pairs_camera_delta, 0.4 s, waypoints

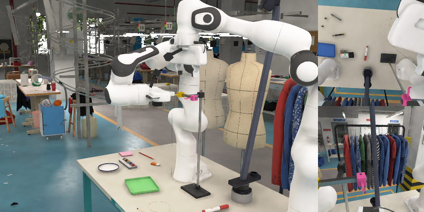R 53 -55 1458, 96 -5 29, 30 19 -94, 0. L 112 -134 1338, -1 98 19, -56 -16 81, 80. Camera 754, 1 -98 -19

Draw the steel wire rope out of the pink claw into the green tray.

R: position x=-36 y=+3 z=+25
